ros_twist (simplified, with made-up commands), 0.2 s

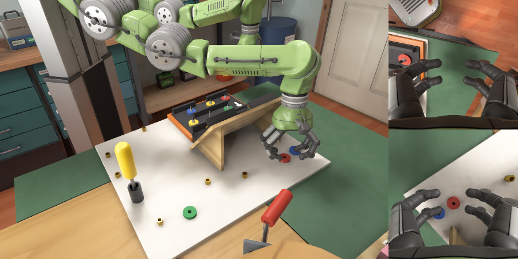R 674 -220 37, 4 -15 -99, -94 -34 1, 43, tips 18 -29 131, 18 29 131, -18 30 130, -18 -30 130. L 507 166 94, 0 0 -100, 51 86 0, 39, tips 18 28 131, 18 -28 131, -18 -28 131, -18 28 131. Base. Camera 636 -791 529, -29 76 -59, 95 31 -7

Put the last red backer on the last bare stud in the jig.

right_twist: {linear: {x: 0.000, y: 0.002, z: -0.052}, angular: {x: 0.00, y: 0.00, z: 0.00}}
right_gripper: {position: 0.043}
right_thumb: {thumb_x: 0.000, thumb_y: 0.000, thumb_z: 0.000}
right_index: {index_x: 0.000, index_y: 0.000, index_z: 0.000}
right_middle: {middle_x: 0.000, middle_y: 0.000, middle_z: 0.000}
right_ring: {ring_x: 0.000, ring_y: 0.000, ring_z: 0.000}
left_twist: {linear: {x: 0.000, y: 0.000, z: 0.000}, angular: {x: 0.00, y: 0.00, z: 0.00}}
left_gripper: {position: 0.039}
left_thumb: {thumb_x: 0.000, thumb_y: 0.000, thumb_z: 0.000}
left_index: {index_x: 0.000, index_y: 0.000, index_z: 0.000}
left_middle: {middle_x: 0.000, middle_y: 0.000, middle_z: 0.000}
left_ring: {ring_x: 0.000, ring_y: 0.000, ring_z: 0.000}
cmd_vel: {linear: {x: 0.000, y: 0.000}, angular: {z: 0.00}}
